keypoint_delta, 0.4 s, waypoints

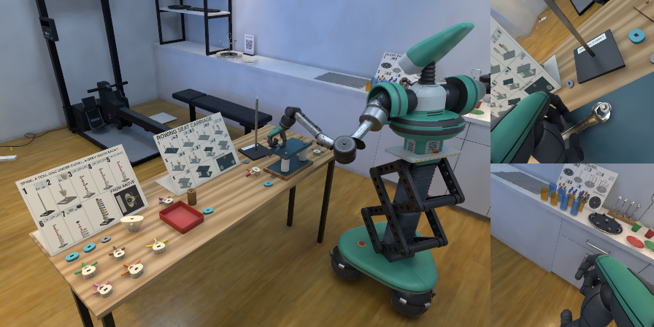R 1025 771 2127, -29 94 19, 54 -1 84, 34, tips 16 13 110, 15 80 110, 6 44 74, -10 40 66, -21 39 60. L 173 815 1592, 11 97 -20, 86 -19 -48, 9, tips 17 -30 107, 18 -65 108, 6 -43 71, -10 -41 61, -21 -39 55. Base. Camera 940, 0 49 87, 100 -1 0

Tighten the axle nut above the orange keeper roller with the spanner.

R500500500498500496502500504t500500500i500500500m500500500r500500499l500500499 L497505453480510542472500548t500501500i500500500m500500503r500501505l500500503 B500500500
